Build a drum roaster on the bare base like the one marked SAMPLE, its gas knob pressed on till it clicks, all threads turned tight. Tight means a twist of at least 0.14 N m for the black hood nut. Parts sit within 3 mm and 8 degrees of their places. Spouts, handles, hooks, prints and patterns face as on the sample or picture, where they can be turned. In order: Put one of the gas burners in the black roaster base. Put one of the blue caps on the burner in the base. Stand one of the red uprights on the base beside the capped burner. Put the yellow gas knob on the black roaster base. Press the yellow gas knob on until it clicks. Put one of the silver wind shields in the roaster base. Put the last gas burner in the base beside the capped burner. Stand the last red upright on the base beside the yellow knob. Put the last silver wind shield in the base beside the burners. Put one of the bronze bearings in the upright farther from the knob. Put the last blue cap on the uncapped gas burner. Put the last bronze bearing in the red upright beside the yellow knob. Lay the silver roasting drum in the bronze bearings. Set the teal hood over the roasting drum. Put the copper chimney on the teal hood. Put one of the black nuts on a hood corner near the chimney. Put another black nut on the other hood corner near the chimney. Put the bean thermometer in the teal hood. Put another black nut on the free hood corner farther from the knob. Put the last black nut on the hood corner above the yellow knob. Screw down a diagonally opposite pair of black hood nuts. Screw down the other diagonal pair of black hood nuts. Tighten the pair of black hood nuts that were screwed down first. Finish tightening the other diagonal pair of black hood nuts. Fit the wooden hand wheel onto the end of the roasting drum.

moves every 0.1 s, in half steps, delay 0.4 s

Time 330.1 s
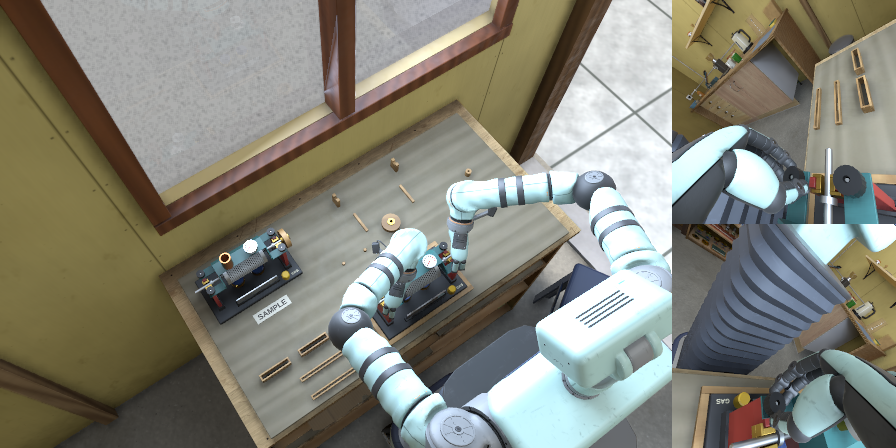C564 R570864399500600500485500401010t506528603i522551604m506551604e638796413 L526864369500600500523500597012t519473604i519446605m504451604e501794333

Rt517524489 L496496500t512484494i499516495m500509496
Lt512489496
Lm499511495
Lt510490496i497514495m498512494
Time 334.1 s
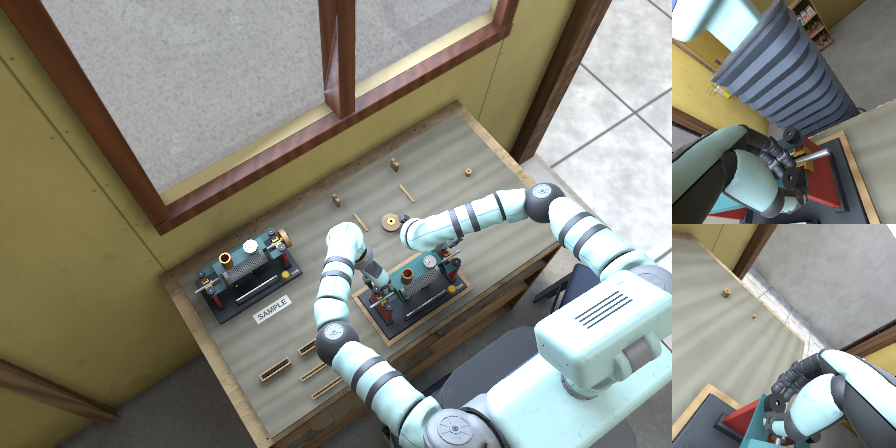C564 R563863411500600500591500541019t512524604i520555605m505556605e610795406 L517863382500600500412500547020t513477605i520444605m505444605e494796327

R499496497500506500500t501517495i499494498m500496497 L501498498500506500500t501486495
R501496498500506500500t502517495i499493498m500494498 L502496497500508500500t502484494i499509498m500507497
R504496498500508500500t503519493i499490497m500492496 L502496497500510500500t502482493i498511497m500509496
R504496498500520500500t503521493m499491496 L504496498501520503500t502480492i498511496m499510496
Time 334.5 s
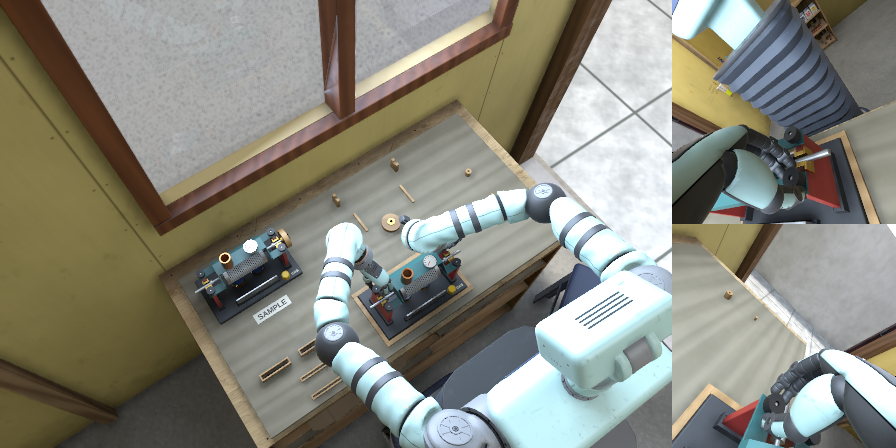C564 R563864411500600500591500542017t513523604i520553605m505551605e610796406 L517863382500600500411500546017t513474605i520444605m505447605e494796327

R503496499500532500500t503522492i498489497m499490496 L502496497501532503500t502479491i498512496m499511495
R501496498499548502500t504525490i497488496m499489495 L502496497500550500500t502478491i498513496
R502496497499562502500t505526489i497487495 L502496497500566500500
R502496497500568500500t505525490i498488495 L502496497500574500500t502477491
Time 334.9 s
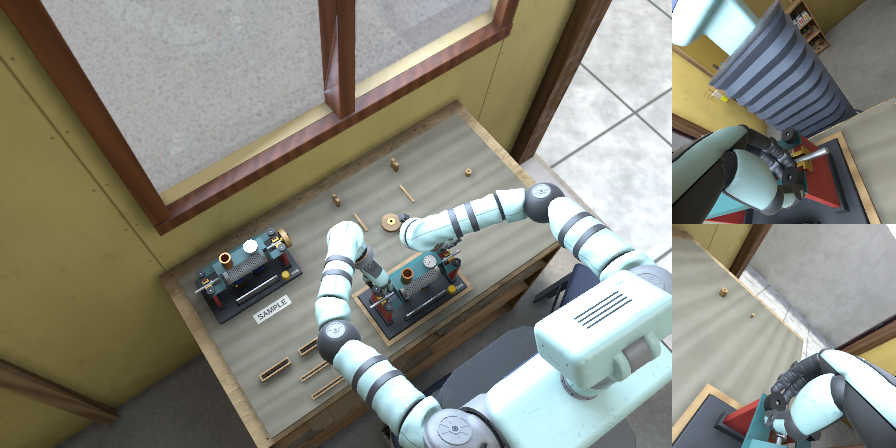C564 R563864411500600500593500537014t512526604i520553605m506552604e609795406 L517863382500600500414501552014t513472604i520445605m505447605e495796328

R502496497500568500500t504522492i498489496m500491496 L502496497499574502500t502477490
R502496497500568500500t505523491i498489496 L500496496499574502500t502476489i498513495m500511495
R501496498500570500500t505525490i498488496m500490496 L501496494500574500500t501476489i498514495e520494514
R499496497500570500500t506528488i498487495m499489495 L501496494500574500500t501474488i498515495m501512495
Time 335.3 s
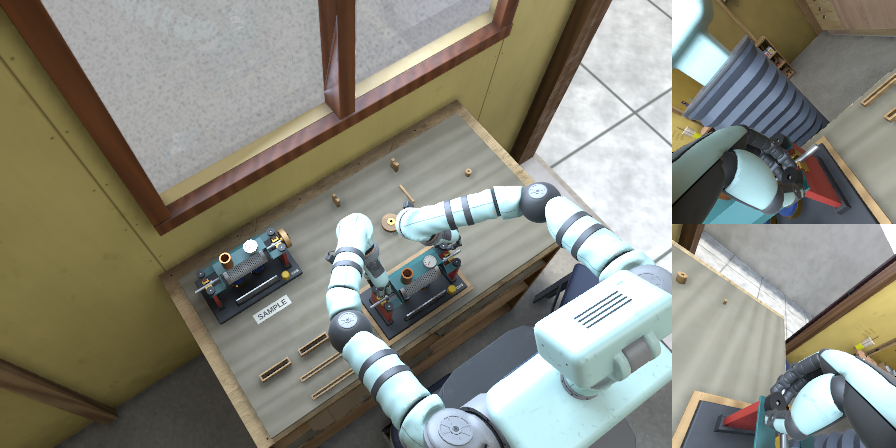C564 R563864411500600500600500503013t512526604i520552605m505551604e606793405 L517863382500600500439500579013t514472604i520446605m504448604e502796334

R500496496500568500500t508530485i498485494m499487493 L499496495502574501500t501471486i498516494m501512494
R502496497500568500500t509529486 L499496495502574501500
R499496497500566500500t510528487m500489494 L499496495500570500500t500471486
R501496498500554500500t511527487m500490495 L496496495499556502500
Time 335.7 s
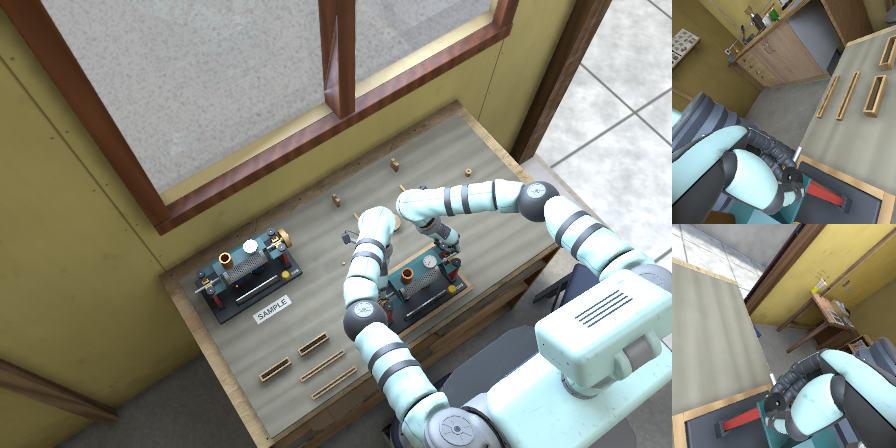C564 R563864411500600500588500452013t510526604i520552605m505552605e605792405 L517864382500600500491500600012t515472604i519446605m504449604e508795338

R502494497502538501500 L496496495500542500500
R502496497502520501500t513526489i496486495 L495496497500522500500
Rt514525490i496487495m501490496 L495494497502506501500e499494502
Rt514524490m501491496 Lt497471486m500511495
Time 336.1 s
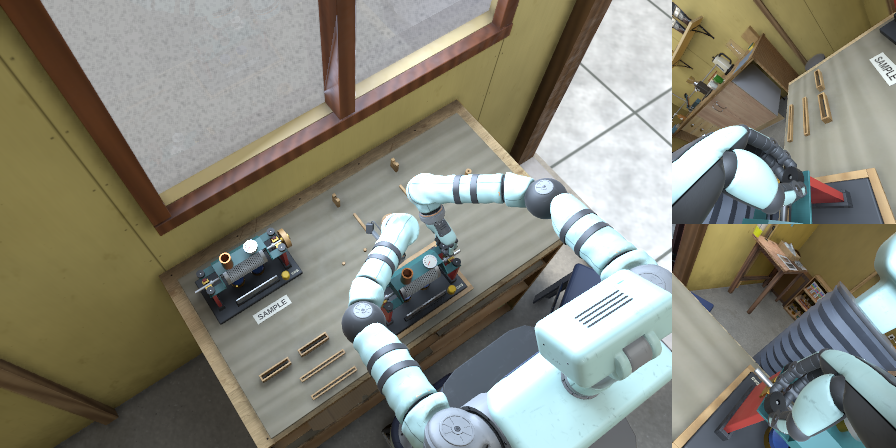C564 R562864411500600500552500415010t507528603i521551605m504550604e610793407 L518864381500600500545500589012t516472604i520446605m505449604e507796337

Rt514523491i497489496m501492497
R501496498500500500500t514521492i498489496m500492497 L499496497500500500500
R501496498t514521492 Lt495471486
Rt514521491
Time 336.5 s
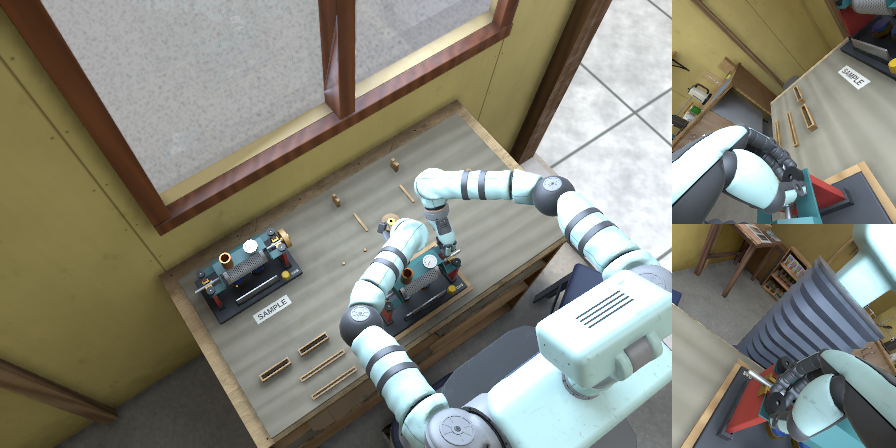C564 R562864411500600500535500406011t507528603i521551605m504550604e614793409 L518864381500600500562501578012t517473604i519446605m505450604e506797336

Rm499492496
Rt512518493i497490496m499493497 Lt497475489i499513496m500509496
R504496498502496501500t505508498i499496499m500497499 L498496496502496501500t497489496i500506498m500504498
R504496498502494501500t499500500i500501500m501500500 L495496497502494501500t500501500i500499500m500499500
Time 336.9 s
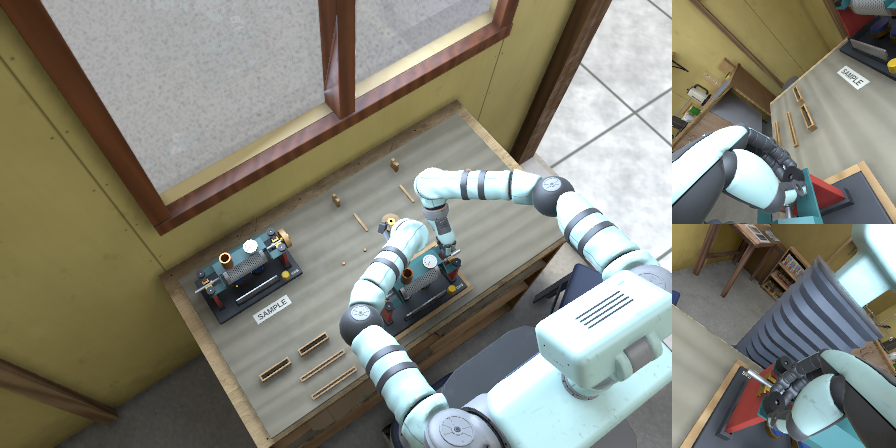C564 R562863411500600500535500406012t508527604i521552605m506551604e614793409 L518864381500600499562501578012t517473604i519446605m505450604e506796336

R502496497500492500500t500499500m501501500 L495496497500492500500t500501500
R501496498500492500500t500499500i500502500m500502500 L497496498500492500500t500501500i499498500m500498500
R503498499500482500500t501499500i500502500m500503500 L497496498501478498500t500501500i499497500m500498500
R504498498500466500500t501496500i500505500m500505500 L498496499503460499500t500504500i500495500m500496500
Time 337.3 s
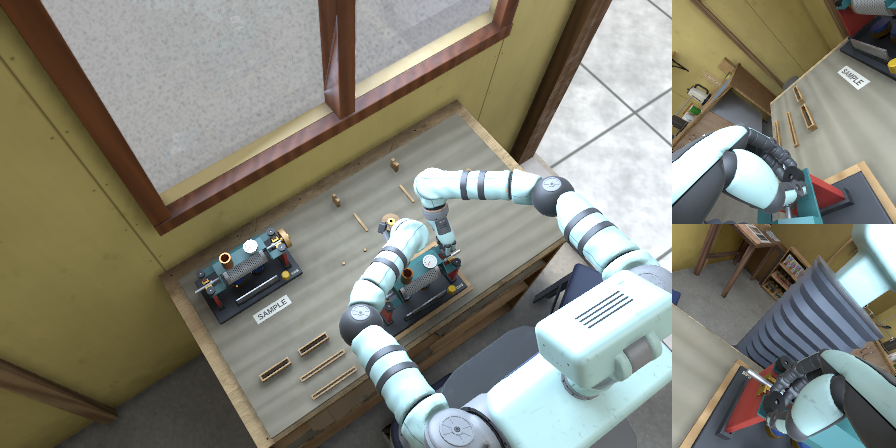C564 R562863411500600500536500407013t509526604i521553605m505551604e614793409 L518863381500600500562501579012t517473604i520446605m505450604e506796336

R504496498502448501500t504493500i500505500m500508500 L498498499502438501500t498505499m500494500
R502496497502434501500t505494500i499504500 L501496498500420500500t497505499i501498500m501493500
R501496498501438498500t504497500m500503500 L501496498500426500500t497502500m500496500
R501496498501452498500t502500500 L499496497500444500500t497501500
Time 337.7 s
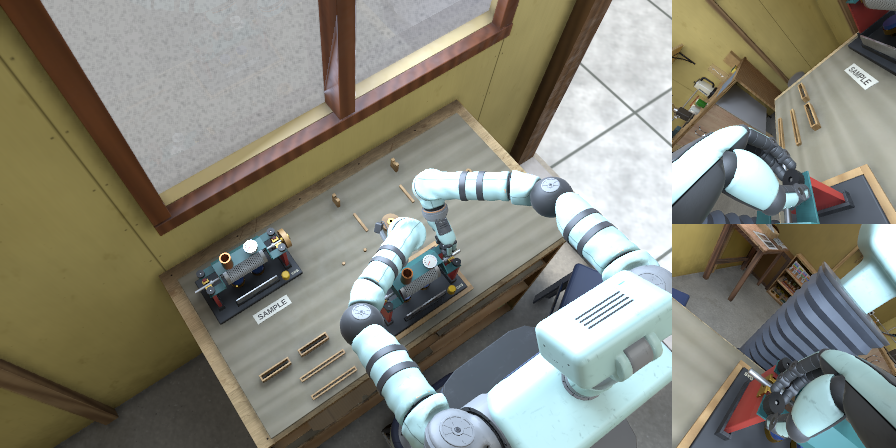C564 R562863411500600500543500410017t508524604i521555605m506553605e612793408 L517863381500600499554501584018t517476605i519444605m505447605e507795337

R500496496500472500500 L502496497500468500500
L502496497502488501500
hold
hold
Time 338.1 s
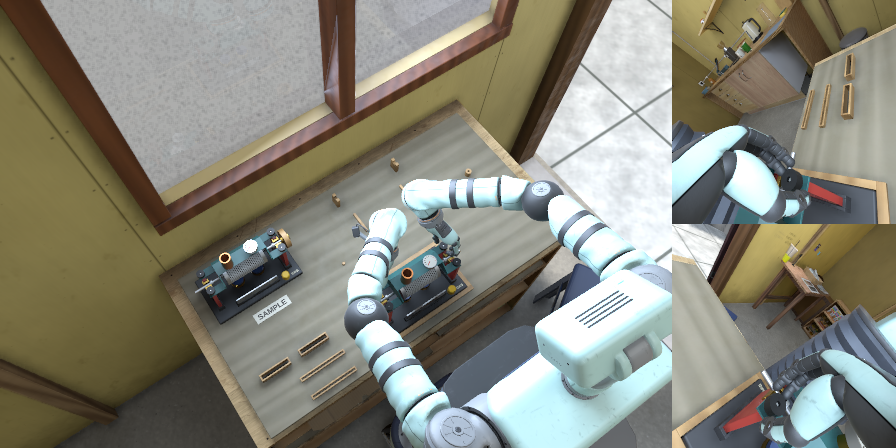C564 R563863411500600500577500437029t512518604i520559605m506560605e607793406 L517863381500600499505501600028t515481604i520441605m505440605e509794339

R502498497500498500500i500498500 L502498497501498498500t500499500i500501500
R502498497500494500500t500506500i500495500m500494500 L502498497501494498500t500493500i500505500m500506500
R502498497500494500500t500509500i500495500m500490500 L502498497500494500500t500491500m500510500
R502496497500494500500t500507501i500495500m500496501 L502496497500494500500t500496500i500505500m500507500
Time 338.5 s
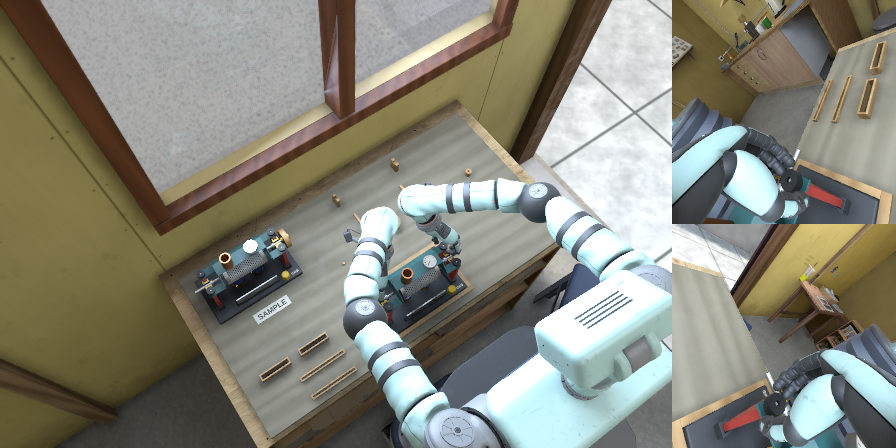C564 R563863411500600500585500447028t513519604i520559605m506560605e606793405 L517863381499600500490500600028t513481604i520441605m505440605e508794338

R502496497500494500500t500498500i500495500m500496500 L502496497500494500500t500497500i500505500m500504500
R502496497502494501500t500505498i500497499m499499499 L501496498500494500500t500501500i500501500m500501500
R502498497502498501500t501517493i499493497m499492496 L501496498500498500500t501488497i499505499m500506498
R501498498500504500500t502523491i498491496m499491495 L501496498500504500500t502478492i498510497m500511495
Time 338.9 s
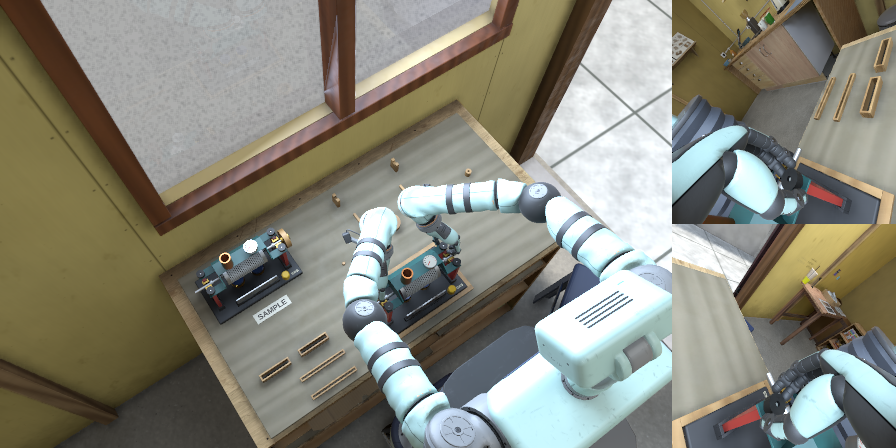C564 R563864411500600500586500450020t513523604i520556605m506555605e606793405 L517863381500600500487500599020t513476604i520444605m505444605e508794338

R501496498500506500500t501518494i498493497m500494497 L501498498500508500500i498510496
R502496497500508500500t502520493i498492497m500493497 L500496496500508500500t502479492i498511496m500512495
R502496497500508500500t502522492i498490497m500492497 L500496496500506500500t502478492i498512496m499513495
R502496497500508500500t503524490i499489496m500491496 L500496496500508500500t501479492i498511496m499512495
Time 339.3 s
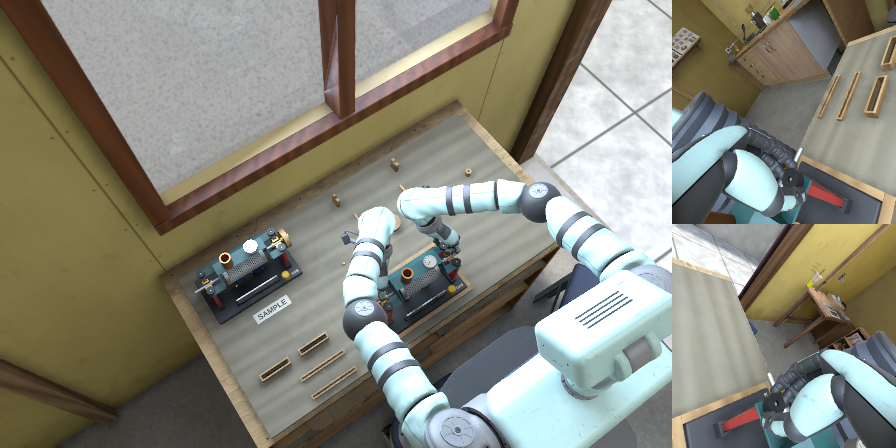C564 R563863411499600500588501453016t513524604i520552605m505552604e606793405 L517863381500600500484500599016t513475604i520446606m505446606e508794338

R502496497500518500500t504527488i498488495m499489495 L500496496502518501500t501476490i498512496m499513494
R502496497500528500500t504528487i498487495 L502496497502528501500t501479491i498511496m500511495
R502496497500532500500 L502496497500532500500
R500496496500532500500t506527488 L502496497500530500500t500476490i498513496m501511495
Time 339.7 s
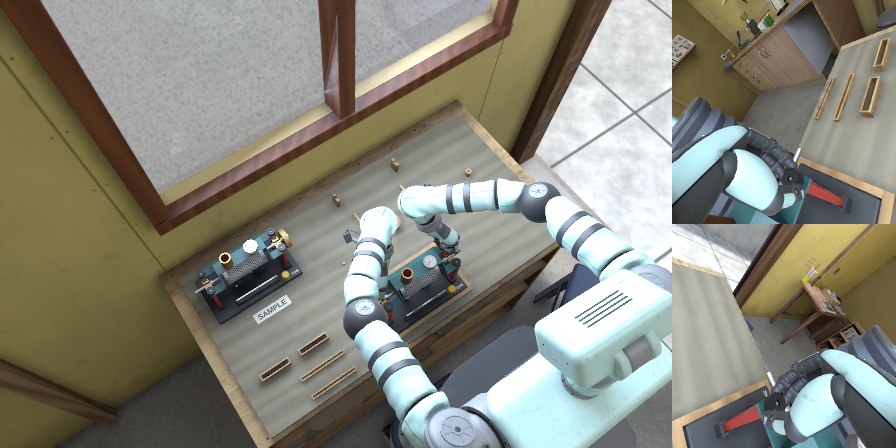C564 R563864411500600500585500448014t512525604i519552604m505551604e606793405 L517863381500600499489501599013t514473604i520447605m505448605e509794338

R501496494500520500500 L500496496500518500500t499474489i498515495m501513494
Lt498472486i498517493m500514493
R499496495 L498496496500502500500
Rt509528488i498489496m500488494 Lt496473487i497516494m500513494
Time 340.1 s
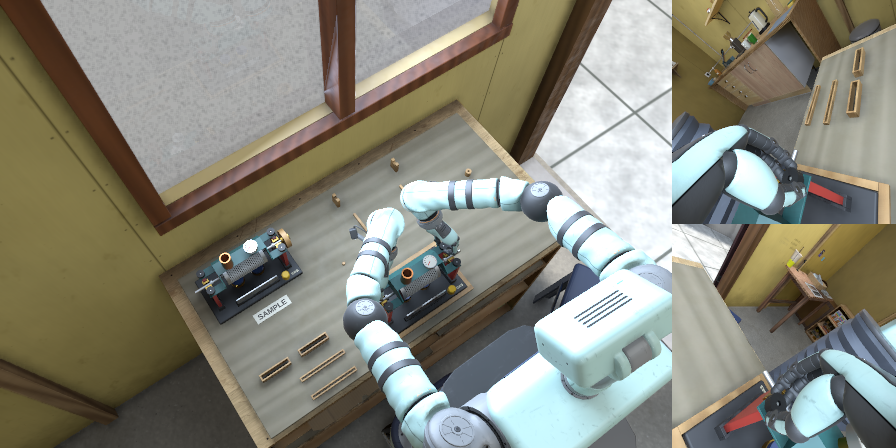C564 R563864411500600500575500434012t510526603i520551604m504551604e608793406 L517863381500600500507500600013t516473604i520446605m504449605e509794338

Lm501512494
R499496495500502500500 L500496496500502500500t496475488i496514495
R500496496500512500500t510527488 L500496496500510500500
R501496494500524500500 L500496496502522501500t495476489i497514495m501512494
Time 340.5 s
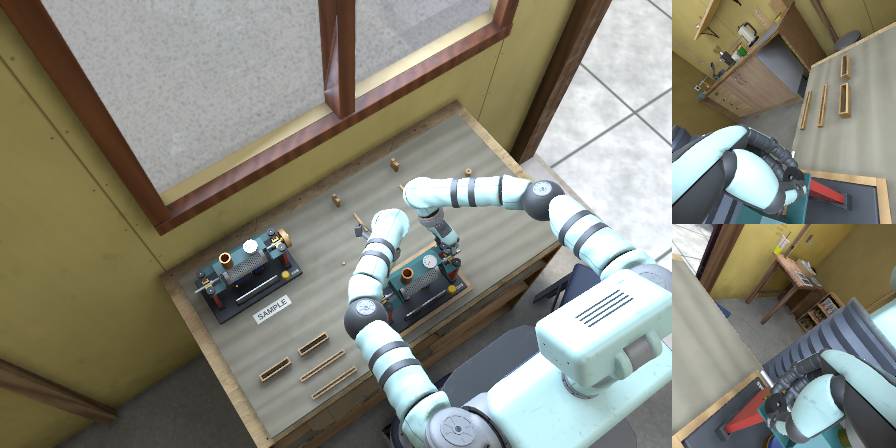C564 R563864411500600500569500428012t509526603i520551604m504551604e608794406 L518863381500600500515500599011t517472604i521447605m503450605e509795338

R500496496500536500500e512496507 L499496495502536501500t494477490m501511494
R500496496500544500500 L499496495500546500500t493478490i497513495
R502496497502540501500t511527488i497486495 L500496496501540498500i497510496
R504494498502530501500 L502496497500530500500i498508497
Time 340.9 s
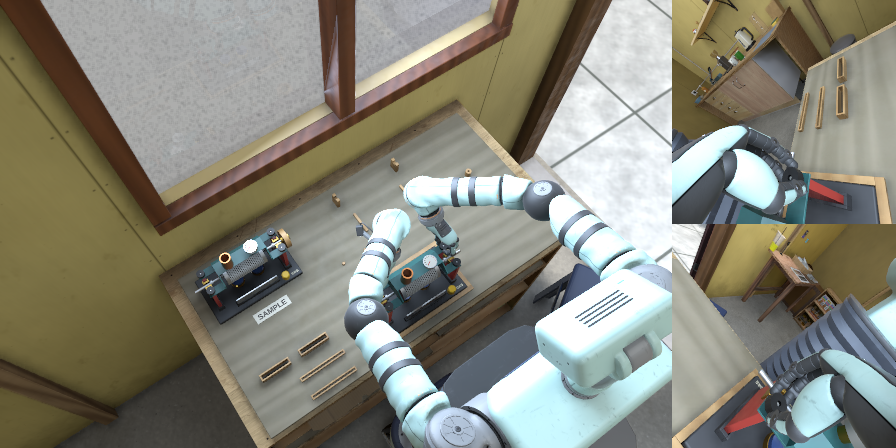C564 R563864411500600500565500424012t509526603i521551604m504551604e609794406 L518863381500600499521501598011t517472604i521447605m504449605e509795338

R504496498500518500500 L504496498500516500500
R504496498 Lt493475488i498510496m500514493
Rt513525489i496486494m501491496 Lt492474488i498511496
hold
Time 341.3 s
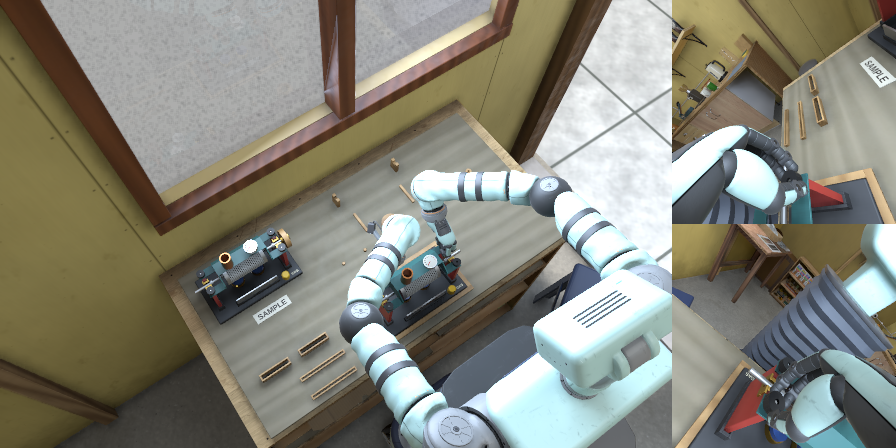C564 R562864411500600501541501409010t509527603i521552605m504549603e613793409 L517863381500600500548500588011t517473604i520450604m505448605e507795337

Rt510519493i497489496m500494497 Lt496480492i498508497m500511495
R504496498500498500500t504507499i500496499m499498499 L503496495500498500500t497493498i499503499m500504499
R505496499500496500500t499500500i501500500m499500500 L503496495500496500500t500501500i500499500m500499500
R504496498500494500500t500499500i501501500m499501500 L502496497500496500500t499501500i500499500
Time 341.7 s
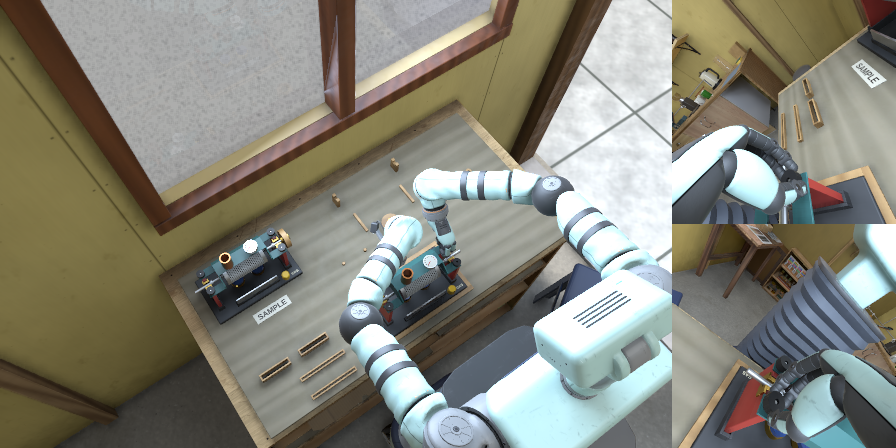C564 R562864411500600500536500407010t508527603i521552605m505549603e614793409 L517863381500600500551500586011t517472604i520449605m505448605e506796337

R503494499502494501500t501499499i500502500m500502500 L502496497500496500500t499501500i500498500m500498500
R503486499t501499500i500503500m500503500 L502486497500496500500t499502500i500498500m500497500
R504476498t502495500i500506500m500507500 L502476497500496500500t498505500i500494500m500494500
R503474495t504494501i499505500m501508501 L502474497500490500500t496506500i500494500
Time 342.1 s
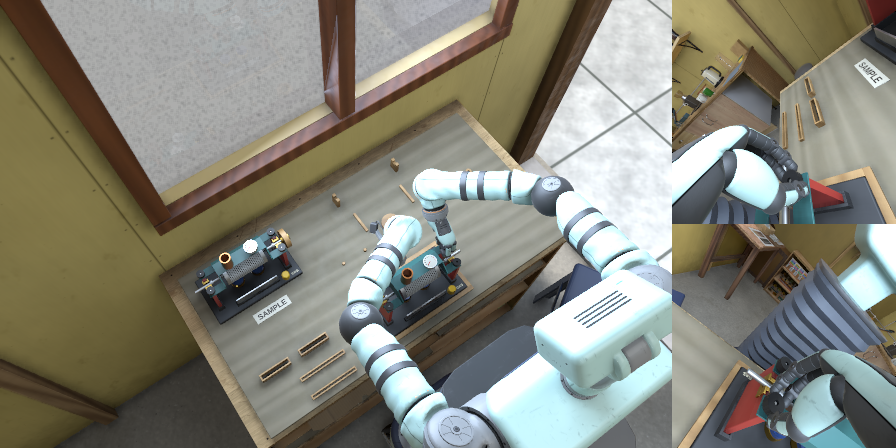C564 R562863411500600500539500408013t507525604i521552605m504550604e614793409 L517863381500600500549500587014t518474604i520448605m504447605e506796337

R504478493t504495501m501506501 L504478493500478500500t496505500m501497500
R511486481t503498501 L511486481500464500500t496502500i500498500m501499500
R519494467 L518494469500454500500
R524498463t501500500 L522498462500450500500
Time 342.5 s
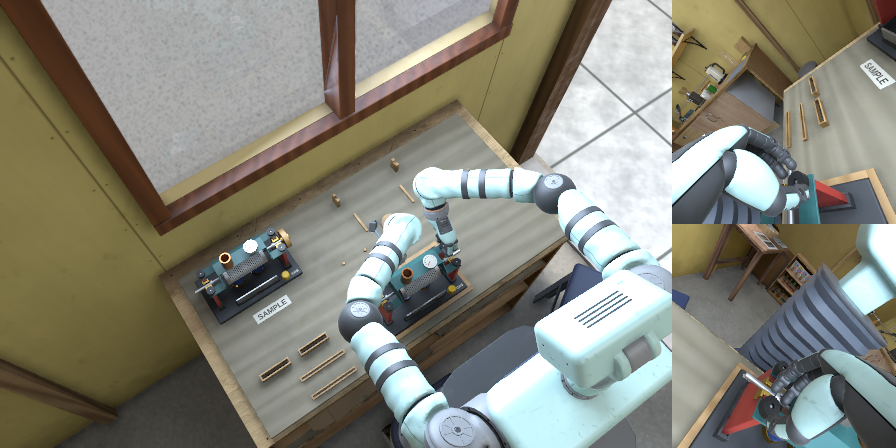C564 R563861411500600501541501409020t508522603i521557605m504554604e615792410 L517860381500600500546500589022t517478604i520444605m504443605e506794337

R527498462498502499500 L523498460500448500500
R524498463t501500500 L522498462500448500500
R521498468 L520498466498450499500
R514496480 L512498479498458499500
